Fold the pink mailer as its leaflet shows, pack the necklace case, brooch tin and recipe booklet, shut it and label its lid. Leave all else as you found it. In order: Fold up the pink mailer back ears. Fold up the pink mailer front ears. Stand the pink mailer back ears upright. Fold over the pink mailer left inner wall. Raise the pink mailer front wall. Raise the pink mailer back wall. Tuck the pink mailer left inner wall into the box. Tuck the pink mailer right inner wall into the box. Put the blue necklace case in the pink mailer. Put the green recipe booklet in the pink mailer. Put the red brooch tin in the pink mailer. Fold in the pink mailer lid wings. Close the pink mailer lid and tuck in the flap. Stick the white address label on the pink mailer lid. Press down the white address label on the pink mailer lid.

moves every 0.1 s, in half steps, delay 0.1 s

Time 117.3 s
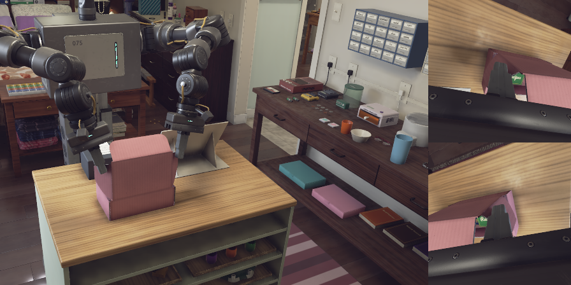C525 R436648514532594495415527455000e365571548 L485648541487595470416474453000e514571626

R516500511 L486502497
R512502508 L490502496
R510502510 L492502500
R503502516498500500500 L490504510498500500500
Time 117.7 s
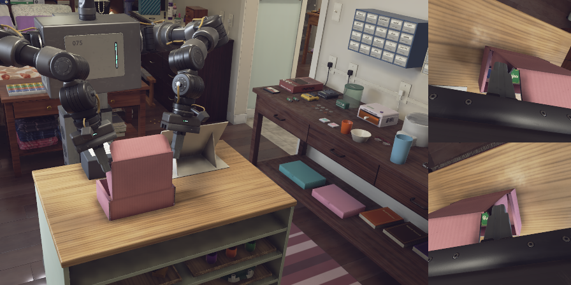C525 R438648516532595495415527455000e366571548 L482648541487595470416474452000e512571625

R497504524498498498500 L487506520
R489510534498498498500 L481512533498500500500
R486518543498500498500 L477518541496500500500
R482528547498500498500 L474528545496502500500
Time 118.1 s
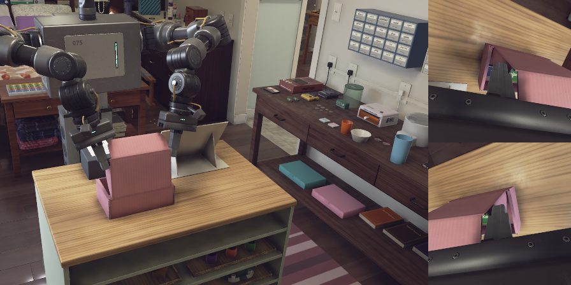C525 R435649521533594493415526455000e363570547 L480649545489594469416474452000e515571627

R482536549498498496500 L474536545496502500500e479502483
R484542545498498496500 L475544541496502500500
R485548541498498498500e423530485 L479550537496500500500
R489552534498500498500e431532486 L481552531496500500500
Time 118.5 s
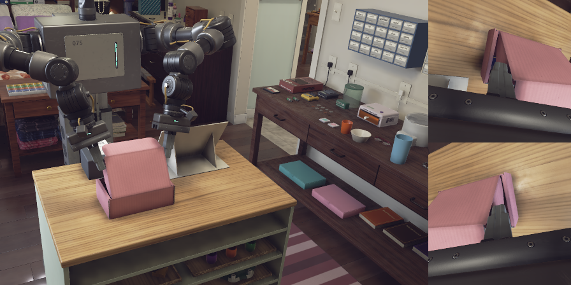C525 R430656530535593490416526453000e354575545 L474656555490593465416474453000e521574631

R493552528498500498500e438532488 L487552522
R497548522498500498500 L491548516498502500500
R499538514 L494540510498502500500
R500528510500498498500 L496528506498502500500
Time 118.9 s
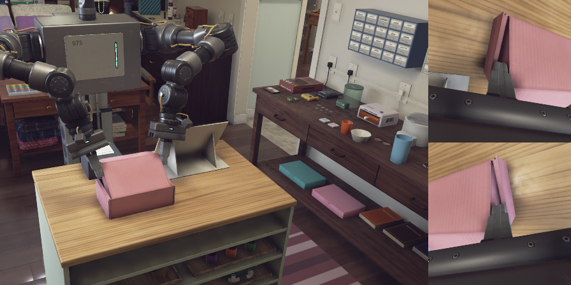C525 R428665534536592487415526453000e352579544 L472665559491593463415474454000e522580631

R502520506 L498520504
R498510502 L504512504
R492504496 L510504508
R484494491 L522494513
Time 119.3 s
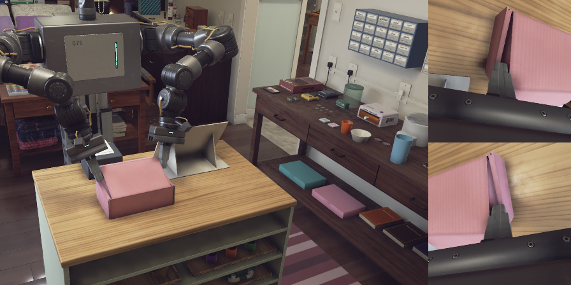C525 R427667534537592487416527453000e351581543 L472667560491592463415473454000e523581631

R478486487 L531482515500498500540
R486488489502498500500 L528466511504486504540
R500498492504496498500 L518450505508472508540
R510504494506496496500 L514428500514456511540
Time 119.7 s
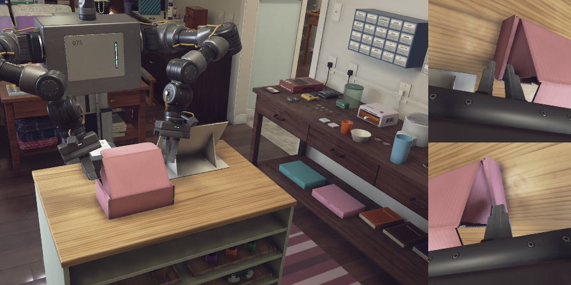C525 R424665532537592489417528452000e347580543 L477662562492593464419473449025e526579635

R514506492506496494500 L512414496518446513540
R514504492508494494500 L502416490521438515530e418434447
R516504491508494494500 L485432485520434513500e402442435
R516504491508494494500 L465456475520432511500e379456418
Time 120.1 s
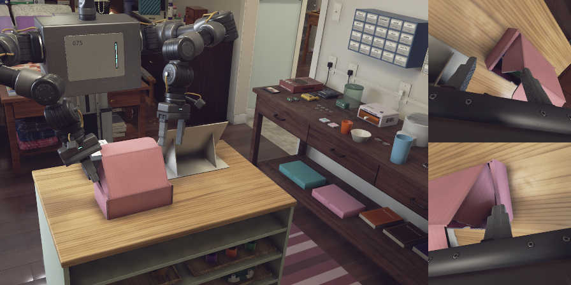C525 R426665530541591495420534451000e346582543 L478645560495596473448474418076e522569634

R514506492506494494500 L449476468520432509500e357464409
R512506492506496494500 L437494462518432505500e337470408
R512506494506496496500 L433502460518432503500e319476412
R512504496504496496500 L433506462518432503500e311494421
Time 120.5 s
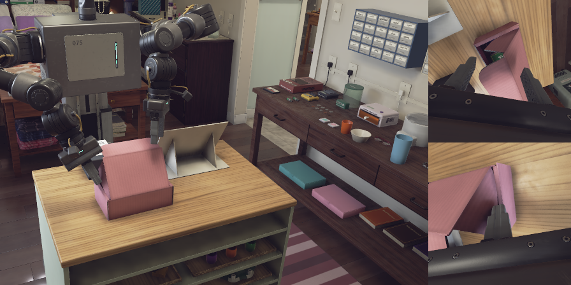C525 R428666528545589501423540449000e345584542 L464640552500599487501487401076e498561620

R510504498504496498500 L435506466518434503500e303512429
R508504498504498498500 L445508476514444503500e316524441
L455508484512456504500e330528456
R506502500 L472508493508468502500e357528469
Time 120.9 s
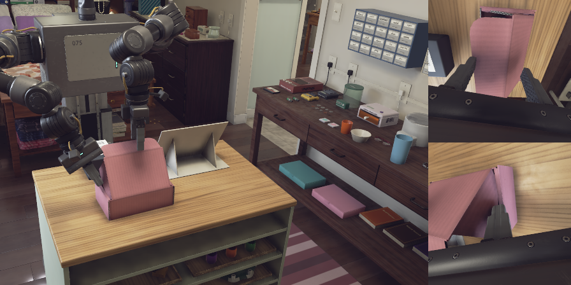C525 R430667528547588504425542449000e346585542 L453641546501600498537498407076e479562612

R506502500502498500500 L484506501504482500500e381526478
R506502502 L496506508502492500500e409522485
R506502502500500500500 Le424518489
hold
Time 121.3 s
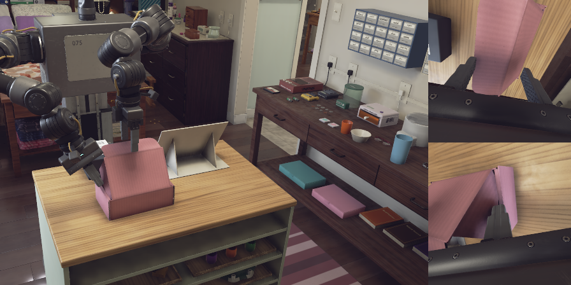C525 R430667528547588505426543449000e346586542 L449641543500600501548500412076e467564609

hold
hold
R500510502 L508508488494498500500e428494497
R496516504500498500500 L513506484496496502500e422476503
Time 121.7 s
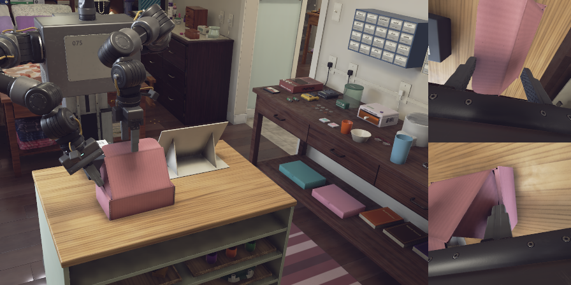C525 R430667528547588504426543449000e346586542 L449641541500600499548499412076e467562610

R496520504 L518506501504496500500e426488501
R500518502 L514510511e436510492
R502518502 L508514508e446524488
R504518502 L506516506e449530486
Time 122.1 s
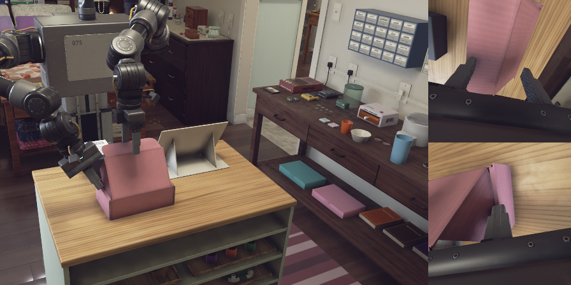C525 R429670528547588505426543448000e346588542 L450642541500600500549500413076e464557612

R502518500 L504520510e451536484
R502520500500500500500 L501528516e453540482
R502526500 L495548526e463544481
R502530500 L491566530500500500494e471550479
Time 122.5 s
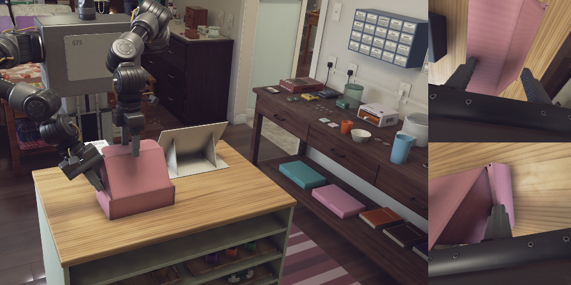C525 R429671528549587505427544448000e345589542 L449647543500600500549500413076e467560611

R502532500 L491578530e471562475
L495578524500500500488e469566475
L500560512492500494500e469552481
L506538500480500487493e470530487
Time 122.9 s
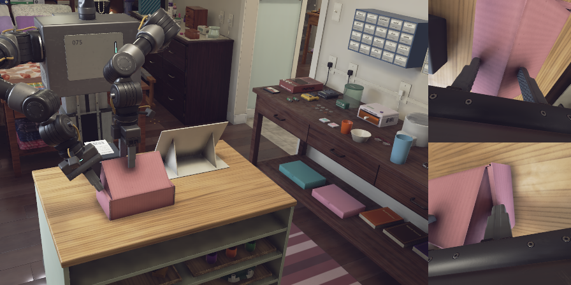C525 R430671528549587505427545448000e345590542 L446660548501600497549497413064e474569609

L510522494473500485500e468512491
L510516492471500485494
L512514490471500485500
L512512490473500485494
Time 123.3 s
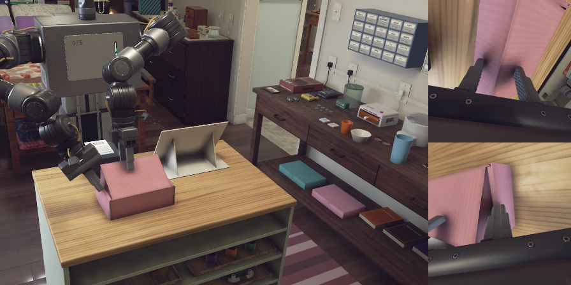C525 R430671528550587505427545448000e345590542 L446662547511597480548477415052e478569610

L512512488477500485500
L510512490480500487500e441514484
L508520492480500489500e451530482
L508528496484500491508e457544480
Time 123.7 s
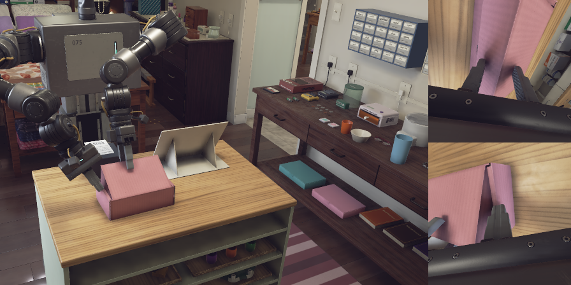C525 R430671528550587505427545448000e345590542 L446662547520591464545459420046e478568610

L504526502504500502500e465552479
L502528508529500515513e467550481
L502522510541498523500e451534482
L500518512539500523500
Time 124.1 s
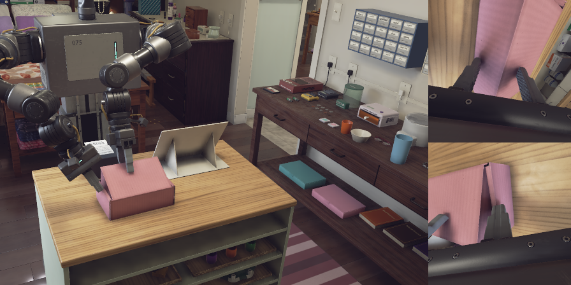C525 R429672528549587505427544448000e345590542 L446666548515596474547470417061e482577609

L500518512533500519500
L502520510529500517500
L504524510526500513500
L504524508522500511500
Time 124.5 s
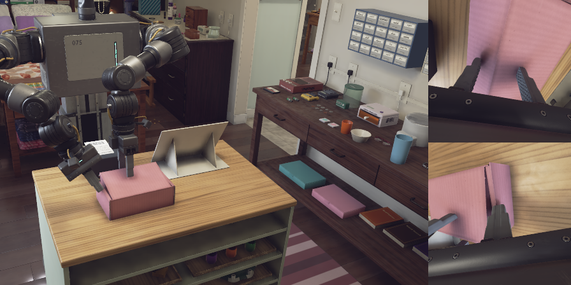C525 R429672528549587505427544448000e345590542 L445668550504600492549491413060e480579608

R502522500 L504524506514500507500
R502514500 L506524504
R504504500 L506520504
R504494500 L506520504502500502503
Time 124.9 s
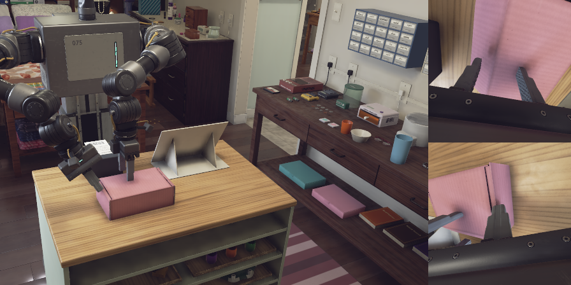C525 R429672528549587505427544448000e345590542 L445671550501600499549499413060e477583606

R504486500 L506512506
R504480498500500502530 L506500506504500502460
R500480496500500500500 L506488506504502500460
R496474498502500498500 L504474506500508500460
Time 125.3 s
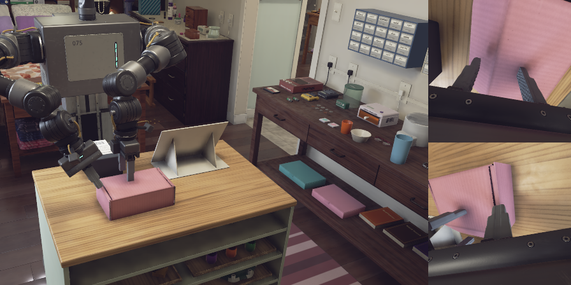C525 R429668528548588505426543448002e345587542 L445669549500600500549500413054e477582607

R484456503504500496500 L506454510498522502460
R472436509506500492500 L516436509496536500460
R455440540515498479500 L538442507492554498500
R439454572525496467500e325528526 L558460506490568496500
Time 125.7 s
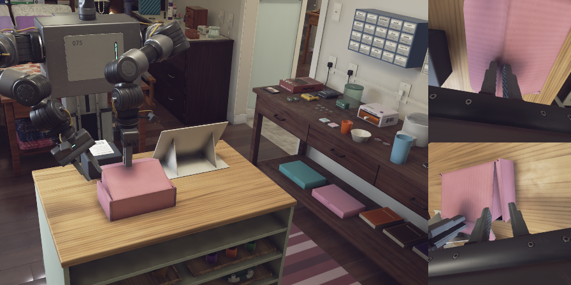C525 R425658529552585508429548449030e339583543 L447659550500600497531497405004e480575608

R429472599531496461500e305552541 L572480505490576496500
R430482611532496457500e308564557 L574488505488578494500
R432496618534496457500 L580494507488580494500
R438508618533496459500 L578494509488580494500
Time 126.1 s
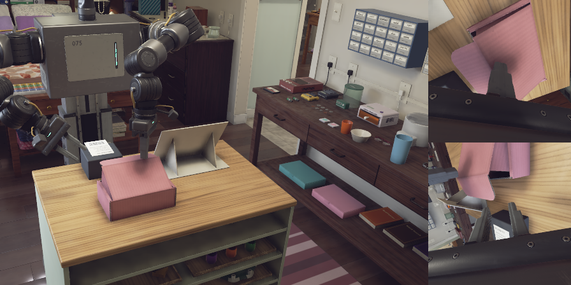C525 R410652549573564525447575461030e309590548 L461654550499599489478489403000e492566615

R440524618533496461500 L578494507488580494500e504472514
R442536618531494463500 L578494505488578494500e502472514
R446548614529494465500 L568496506488570494500e498484506
R452552608529494467500 L556496506490558496500e500498500
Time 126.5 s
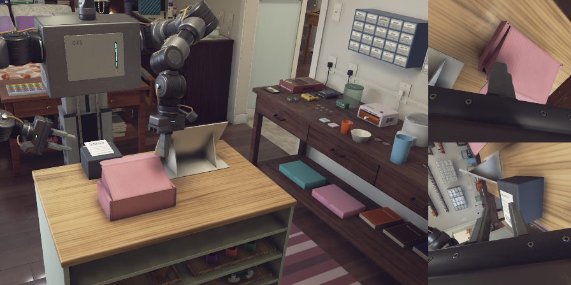C525 R396658575586532539474594480030e284606563 L477652552494598481426483435000e505560624

R459548596525496473500 L542498504494540496500e490502492
R467542579521496477500 L528500503496526498500
R478530555513496484500 L514502501498514500500
R485520535510498490500
